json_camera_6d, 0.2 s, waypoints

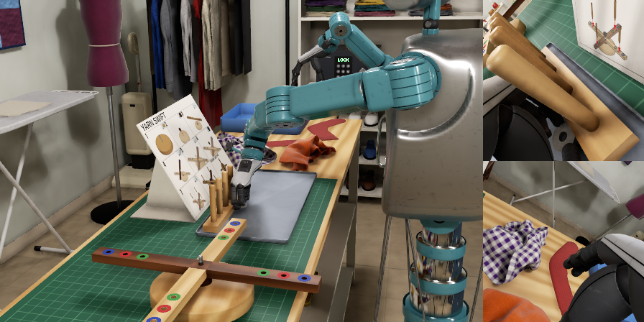R 225 -255 1957, 2 95 30, -77 -17 61, 96, tips 15 -12 123, 21 106 124, 4 106 125. L 0 132 1651, 2 95 30, 33 -29 90, 14, tips 18 -26 107, 18 -66 108, 6 -44 70. Base. Camera 624, -3 -95 -30
{"right": {"position": [0.225, -0.255, 1.957], "rotation": [-0.632, 0.244, -0.735, -0.774, -0.169, 0.610], "gripper": 0.096, "thumb": [0.015, -0.012, 0.123], "index": [0.021, 0.106, 0.124], "middle": [0.004, 0.106, 0.125]}, "left": {"position": [0.000, 0.132, 1.651], "rotation": [-0.945, -0.077, 0.319, 0.327, -0.294, 0.898], "gripper": 0.014, "thumb": [0.018, -0.026, 0.107], "index": [0.018, -0.066, 0.108], "middle": [0.006, -0.044, 0.070]}, "base": [0.000, 0.000, 0.000]}

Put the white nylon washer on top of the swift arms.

{"right": {"position": [0.226, -0.255, 1.957], "rotation": [-0.632, 0.244, -0.735, -0.774, -0.169, 0.610], "gripper": 0.096, "thumb": [0.015, -0.012, 0.123], "index": [0.021, 0.106, 0.124], "middle": [0.004, 0.106, 0.125]}, "left": {"position": [-0.001, 0.102, 1.641], "rotation": [-0.945, -0.076, 0.319, 0.327, -0.294, 0.898], "gripper": 0.000, "thumb": [0.018, -0.028, 0.105], "index": [0.019, -0.061, 0.106], "middle": [0.006, -0.044, 0.069]}, "base": [0.000, 0.000, 0.000]}
